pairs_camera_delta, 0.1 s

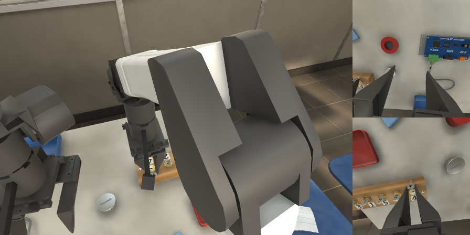R -55 125 506, 1 69 72, -95 23 -21, 17. L -217 192 366, 3 73 69, -98 14 -11, 75. Camera 492, -2 -73 -68

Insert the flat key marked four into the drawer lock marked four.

R: position x=-1 y=-11 z=-12 rotation rx=-1.6 ry=+0.3 rz=-0.5 grip=-5 | L: position x=+0 y=+0 z=+0
